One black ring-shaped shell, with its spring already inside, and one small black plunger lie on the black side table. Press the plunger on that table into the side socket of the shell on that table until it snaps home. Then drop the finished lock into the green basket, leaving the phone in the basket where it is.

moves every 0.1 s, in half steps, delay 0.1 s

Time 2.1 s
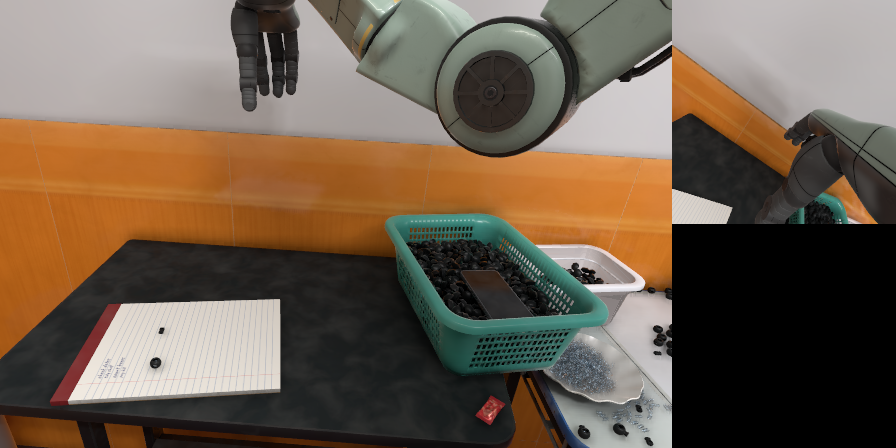C525 R473520414500600500506500600115t519487648i527625649m505626650r484626645e536505339

hold
Rm500498500
Ri497500500m500477498r500488501
Ri495500500m501448482r500451492
Ri493500499m502437455r502431465
Rm502456451r503443438
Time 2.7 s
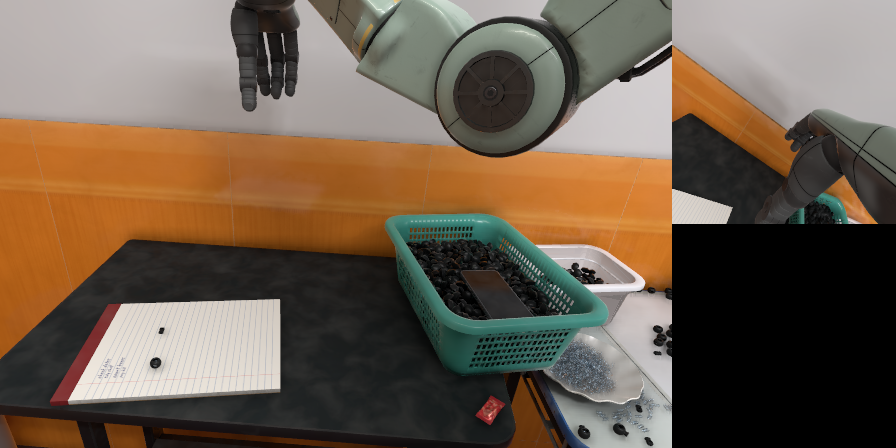C525 R473520414500600500506500600097t519487648i523624649m506583638r483589642e535505339

Rm502482467r504475447
Rm501496487
Rm500499493r500500492
Ri500501500m500500494
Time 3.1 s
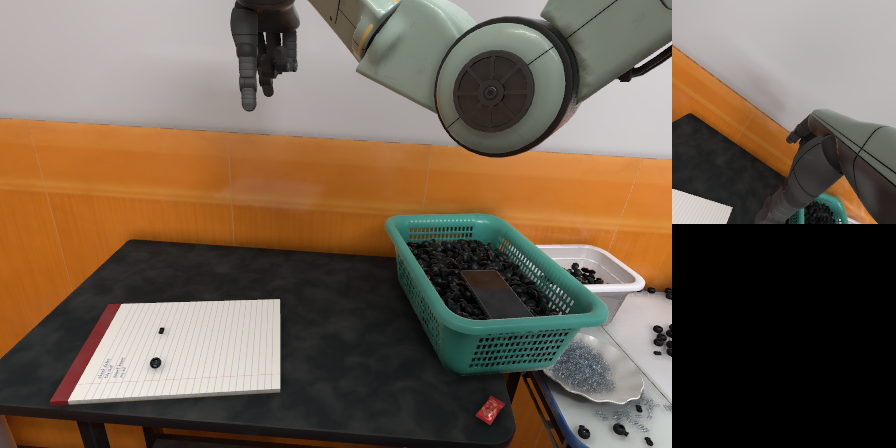C525 R473520414500600500506500600081t520487647i520621650m508553595r487548581e535505339

R495502496500494500500t500503501i500497500
R489506491501484498500t500507501i500493500
R481510485503476500500t500510501i500491500
R475514480503468500500t500510500i500491500
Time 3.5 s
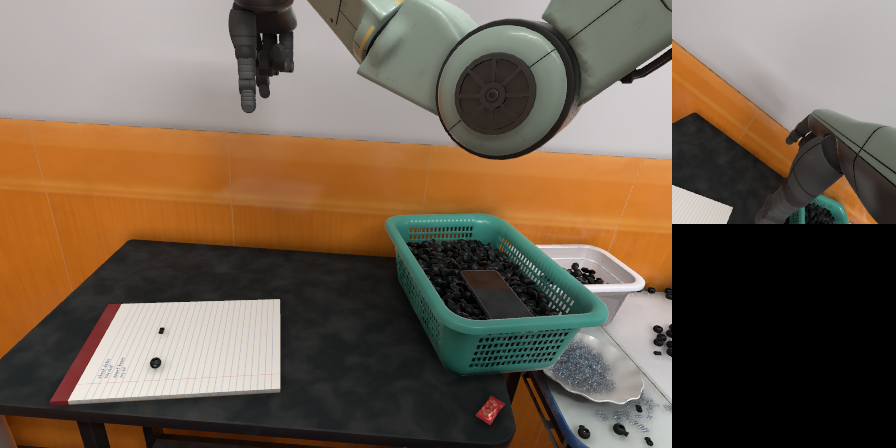C525 R471521413501600501498499600072t520493649i520615650m508553590r487548580e536507338

R471516478503464500500t500510500i500491500
R471516478503464500500t500510500i500490498
R471516478503464500500t500510500i500489492
R471516478503464500500t500510495i501490487
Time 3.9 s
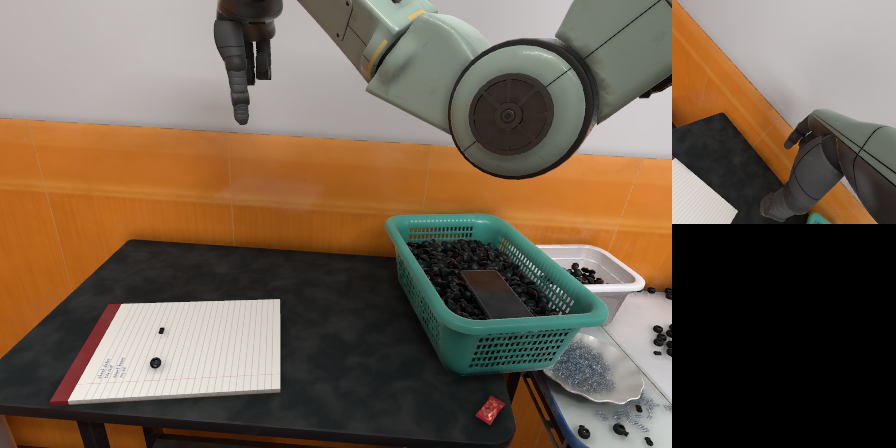C525 R465525408501600503471498596052t520506649i520601649m508553590r487548580e539510335

R471516478503464500500t500511488i502491484
R473516479503466500500t501509484i502492489
R473516479503466500500t502507486i502491495
R471516478504464501500t502507492i501491499
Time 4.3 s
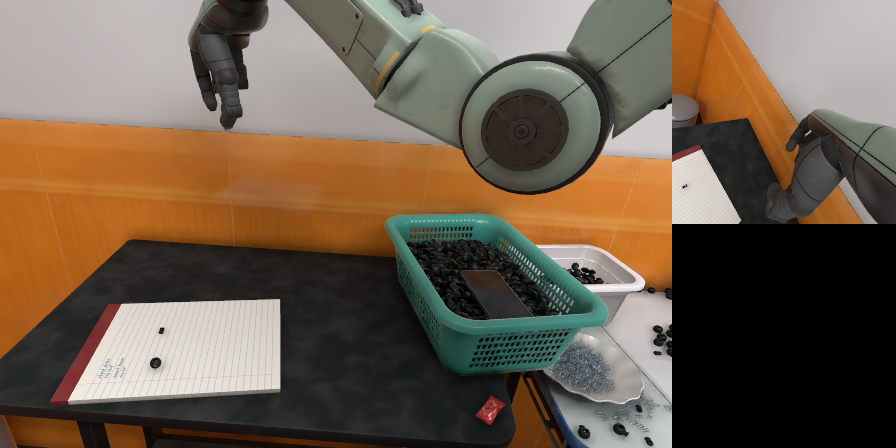C525 R458528404501600506446496584031t521520635i522588631m508553590r487548580e540511334

R471516478504464501500t501509496i501490500
R473516479503464500500t500510499i500495500
R473516479503464500500t500507499i501495499
R473516479503464500500t500506500i500497500
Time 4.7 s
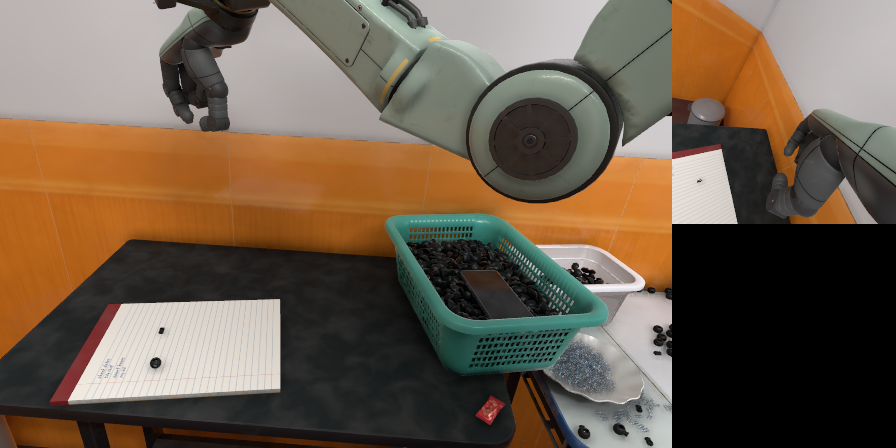C525 R452532399500600509425494565016t522531629i523578631m508552589r487548580e541512333

R471516478503464500500t500504500i500499500
R471516478503464500500t501501498i501495498m500500499r500500499
R473516479501464498500t500498500i500499500m500500501r499500500
R473514479503464500500t500501500m500500501r499500500
